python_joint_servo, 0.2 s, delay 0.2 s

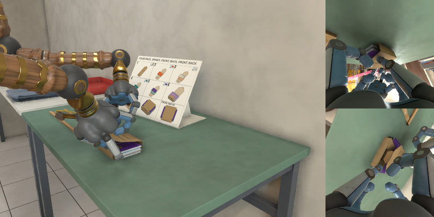R joints 58 44 -119 93 52 -38 21, 565 -14 847, 21 55 -81, 84 32 44, 15, tips 0 0 179, 34 0 132, 0 34 132, -34 0 132. L joints -26 4 33 86 34 -90 -149, 586 113 855, 7 -59 -80, 80 52 -31, 14, tips 0 0 179, 34 0 132, 0 -34 132, -34 0 132. Torso joints 590. Base. Camera 705 -793 1184, 2 96 -27, 100 -3 -1
right.servo_j([1.019, 0.760, -2.080, 1.624, 0.905, -0.661, 0.361])
right.gripper.move(0.015)
right.move_thumb(0.000, 0.000, 0.179)
right.move_index(0.034, 0.000, 0.132)
right.move_middle(0.000, 0.034, 0.132)
right.move_ring(-0.034, 0.000, 0.132)
left.servo_j([-0.450, 0.078, 0.575, 1.504, 0.599, -1.568, -2.601])
left.gripper.move(0.014)
left.move_thumb(0.000, 0.000, 0.179)
left.move_index(0.034, 0.000, 0.132)
left.move_middle(0.000, -0.034, 0.132)
left.move_ring(-0.034, 0.000, 0.132)
torso.move(0.590)
base.move(0.000, 0.000, 0.000)

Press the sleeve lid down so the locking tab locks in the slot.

right.servo_j([1.014, 0.757, -2.080, 1.615, 0.907, -0.660, 0.359])
right.gripper.move(0.025)
right.move_thumb(0.000, -0.010, 0.184)
right.move_index(0.035, 0.000, 0.133)
right.move_middle(0.000, 0.035, 0.132)
left.servo_j([-0.451, 0.076, 0.573, 1.497, 0.601, -1.558, -2.603])
left.gripper.move(0.015)
left.move_middle(0.000, -0.034, 0.133)
left.move_ring(-0.034, 0.000, 0.133)
